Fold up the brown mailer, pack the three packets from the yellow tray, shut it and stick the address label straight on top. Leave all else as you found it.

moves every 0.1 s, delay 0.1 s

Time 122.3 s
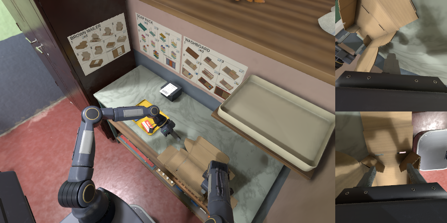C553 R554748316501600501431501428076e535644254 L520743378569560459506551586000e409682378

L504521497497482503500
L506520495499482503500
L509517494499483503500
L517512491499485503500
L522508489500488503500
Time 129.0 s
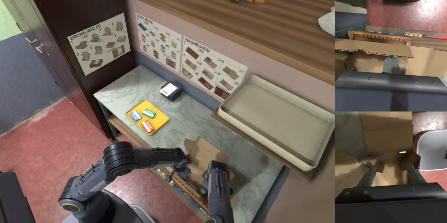C553 R554748316501600501432501427076e535644254 L520755332511599499428509568000e464641308

L503496510503501494500
L506491519506501487500
L499481519508501484500
L489473514509502483500
L481474510509503482500
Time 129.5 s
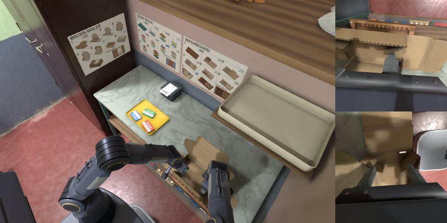C553 R554748316501600501432501427076e535644254 L520748339532594509432516571000e454634311

L475481508508503482500
L467493508510502484500
L461504507514500486500
L458508506516498488500
L458509506517497489500
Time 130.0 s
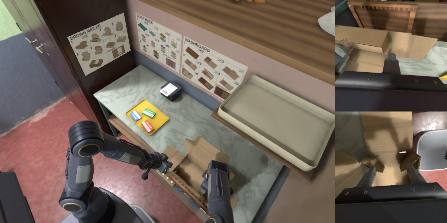C553 R554748316501600500432501427076e535644254 L502745343557578527439519577000e438628319

L464514507517495492500e526513505
L469520509518492495500e550526501
L479526513518491495500e570543500
L487531515517491494500
L491534516515493493500
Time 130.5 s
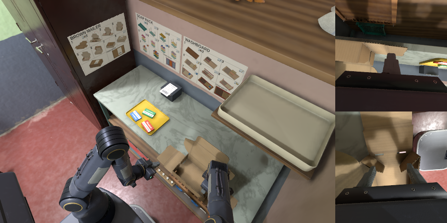C553 R554748316501600500432501427076e535644254 L488755348560560553432504573000e456638320

L492531514512495493500
L495519508507497495500
L498507502
L500500500501500499500
hold
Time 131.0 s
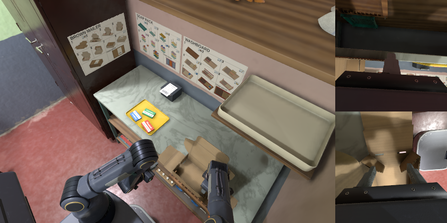C553 R554748316501600501432501427076e535644254 L486766353560547564427500568000e479666323

hold
L506503506
L512506513
L514505516
L513500512
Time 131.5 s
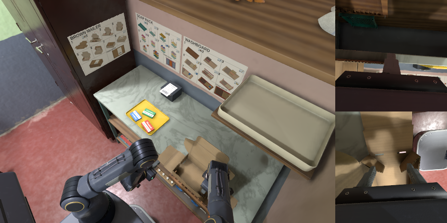C553 R554748316501600501432501427076e535644254 L490768358561547564427500569000e478666325

L508488506
L503477501
L502471497
L504471495499501500500
L507470492498503499500
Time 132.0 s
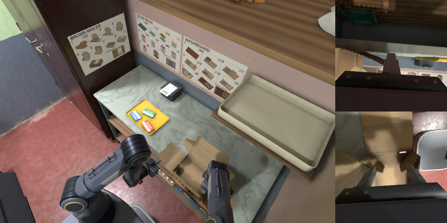C553 R554748316501600501431501427076e535644254 L493757358561547564428500569000e470652322

L511469490497505498510
L514471488494508499509
L518473485491512498516
L519478485489513499500
L520483486488513499525
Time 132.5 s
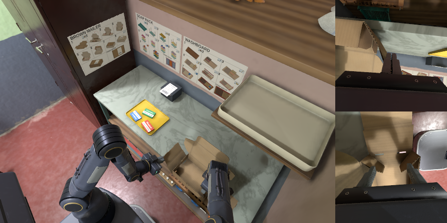C553 R554748316501600501431501427076e535644254 L500744352570552549438510578008e454637321

L519488487487512500500
L517494492486511502506
L518497505488507505500
L519499518491502507505
L521501523492500507500
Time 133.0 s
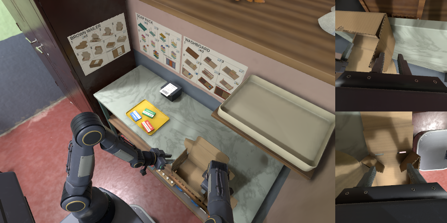C553 R554748316501600500431501427076e535644254 L510740351573564524451525583036e436631329

L520501523491500507503
L519501515491501507500
L519502506490501507500
L518504495489502505500
L517506489489503504500
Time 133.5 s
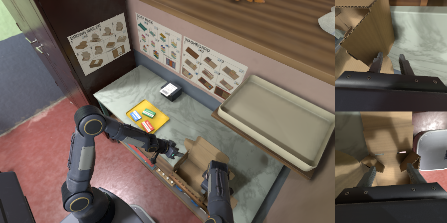C553 R554748316501600501431501427076e535644254 L522741358564577509448534579039e432639344

L515507487490503502500
L513508487493502501506
L510509489497500503500
L508512489501497507509
L505513490506494511500
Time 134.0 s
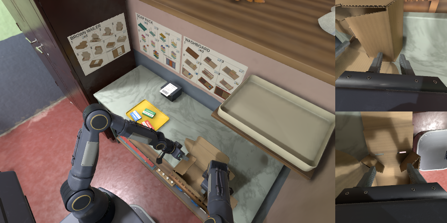C553 R554748316501600500431501427077e535644254 L527745354559581500447538576047e435644349

L503513492510493512500
L501513494512492512500
L499514497512492512493
L498514499511492511500
L496514500510493510485
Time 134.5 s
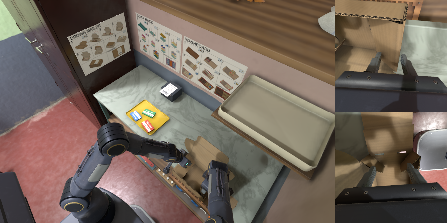C553 R554748316501600501431501427076e535644254 L529753351538589523431511572048e459640319

L495514501507495507500
L495514502505497505492
L497515501
L498512501501499501489
L497506502
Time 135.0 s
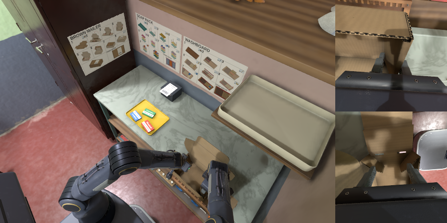C553 R554748316501600501431501427076e535644254 L527759352530590532427500568027e467645310

L496505502501500500490
L496505503501500501490
L495505503501500501490
L495506504501500501490
L495507504501500502490
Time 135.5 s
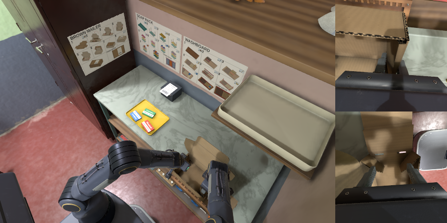C553 R554748316501600501431501427076e535645254 L526759352531590531427502568021e466644310

L495508503501500502490
L497509502501500501492
L498508501500500501494
L499505500500500501490
hold
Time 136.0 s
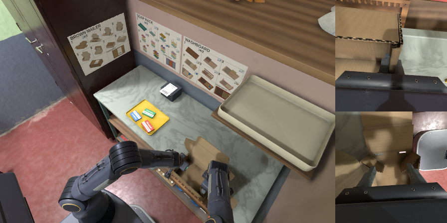C553 R554748316501600500431501427076e536645254 L525760353530590532427500568009e467645310

hold
L500505501505500495500
L501505502511500490500
L501505502515500487500
L499505501514499487500
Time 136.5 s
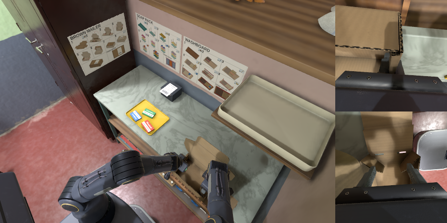C553 R554748316501600501431501427076e535644254 L526760354539582542427500568009e472648297

L498507500510500491500
L497510499506500495510e515526466
L497511499504500497507e513523474
Le512521478
hold
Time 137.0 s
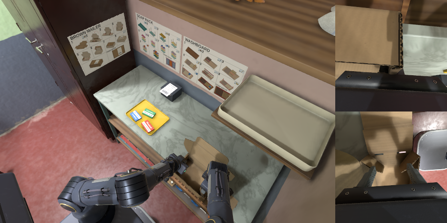C553 R554748316501600501432502427076e535644254 L527759355544577547427500568020e475652288

L497511499
hold
L497512499
hold
L497512499503500498500
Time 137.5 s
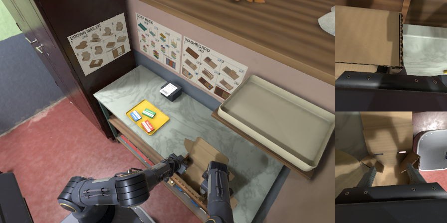C553 R554748316501600501432502427076e535644254 L527760354544577547427500568016e475652288

L496511498498500502500
L495509497492500507500
L495504497490499510500
L496499497490500510484
L497497497493501506500
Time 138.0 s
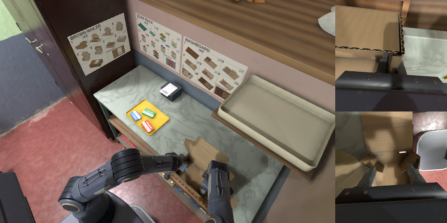C553 R554748316501600500432501427076e535644254 L526761354533587536426500568016e469646305

R499507497 L499497499
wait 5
L500498501
hold
hold
L499498500
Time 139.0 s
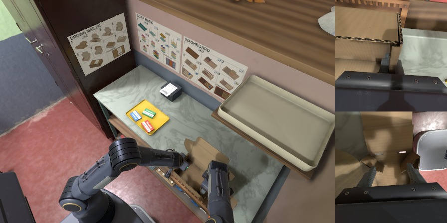C553 R554748316501600501432501427076e535644254 L525760353529590532427500568009e466645313

hold
R499507497
R502505495
R505502492
R507498489
R508495489500501500460
R506489491501502500460 L499499500
